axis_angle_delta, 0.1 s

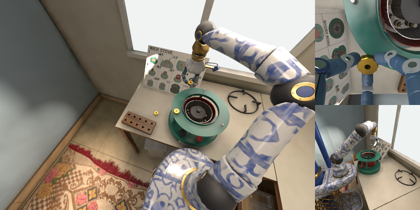R 527 151 1051, 0 -1 -100, -85 53 -1, 23, tips 0 -20 146, 17 9 146, -17 9 146. Base. Camera 35 174 1514, 53 18 -83, 32 -95 -1

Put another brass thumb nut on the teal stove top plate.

position: 0.9 -3.6 0.3; rotation: -0.01 0.01 1.00 15.0; gripper: 0.8; thumb: 0.0 1.2 -0.5; index: -1.6 -0.9 -0.9; middle: 1.6 -0.9 -0.9
base: 0.0 0.0 0.0
